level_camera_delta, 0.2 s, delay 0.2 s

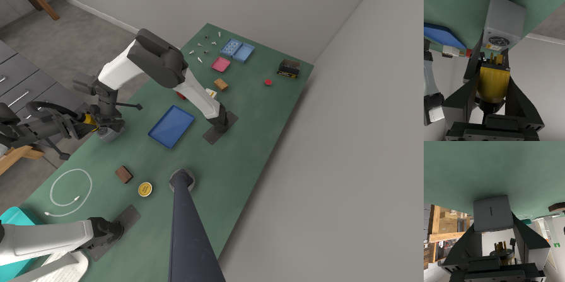R -452 587 301, -48 72 -50, 74 1 -68, 60. L -486 495 264, 47 50 73, -83 -2 55, 54. Camera 619, 0 93 36, 100 0 0

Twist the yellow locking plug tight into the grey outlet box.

R500500502500501500490 L504518505499499499490
